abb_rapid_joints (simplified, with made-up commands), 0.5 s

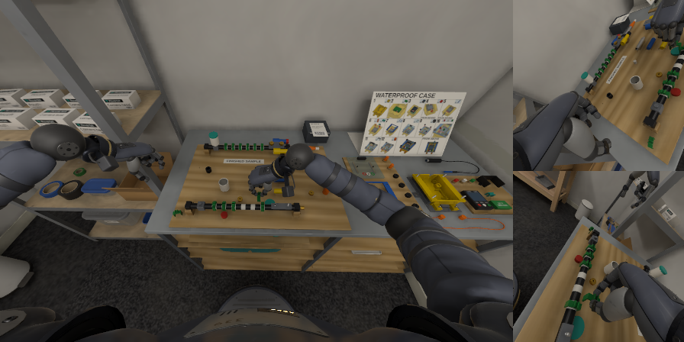R joints 46 29 -57 106 66 -70 -18, 461 -11 106, 0 0 -100, 20 98 0, 0, tips 15 37 124, 17 59 125, 7 45 62, -10 42 56, -22 41 51. L joints 31 78 -29 118 80 -60 4, 476 327 210, 1 0 -100, -87 50 0, 25, tips 15 -19 124, 15 -75 125, 6 -43 74, -10 -40 66, -22 -39 60. Torso joints 783. Base. Head 0 50. Camera 127 0 630, 64 0 -77, 0 -100 0
T_ROB_R: MoveAbsJ [46.2,29.2,-56.9,106.1,66.2,-70.5,-18.3], v10, fine, tool0;
T_ROB_R: g_MoveTo 0.0;
T_ROB_R: Set_thumb [15.2,37.0,124.1];
T_ROB_R: Set_index [16.6,58.7,125.5];
T_ROB_R: Set_middle [6.6,44.8,62.4];
T_ROB_R: Set_ring [-10.2,42.5,55.8];
T_ROB_R: Set_little [-21.9,41.1,51.1];
T_ROB_L: MoveAbsJ [31.3,78.2,-28.8,118.3,79.7,-60.3,4.3], v10, fine, tool0;
T_ROB_L: g_MoveTo 25.0;
T_ROB_L: Set_thumb [15.0,-18.9,124.1];
T_ROB_L: Set_index [15.3,-74.7,125.1];
T_ROB_L: Set_middle [6.2,-43.1,74.2];
T_ROB_L: Set_ring [-9.7,-40.4,66.3];
T_ROB_L: Set_little [-21.5,-38.9,59.5];
Set_torso [783.2];
Set_base [0.0,0.0,0.0];
Set_head [-0.2,50.0];

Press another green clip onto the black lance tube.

T_ROB_R: MoveAbsJ [47.0,26.1,-59.5,105.1,70.0,-72.1,-26.0], v80, fine, tool0;
T_ROB_R: Set_thumb [17.0,47.0,121.0];
T_ROB_R: Set_index [17.9,48.0,122.0];
T_ROB_R: Set_middle [6.6,44.4,62.5];
T_ROB_R: Set_ring [-10.2,43.5,55.5];
T_ROB_R: Set_little [-21.4,41.2,50.9];
T_ROB_L: Set_thumb [14.6,-19.5,124.3];
T_ROB_L: Set_index [15.3,-74.4,125.0];
T_ROB_L: Set_middle [6.2,-43.0,73.9];
T_ROB_L: Set_ring [-9.7,-40.6,65.8];
T_ROB_L: Set_little [-21.3,-38.8,59.6];
Set_base [0.1,0.0,0.0];
Set_head [0.0,50.0];
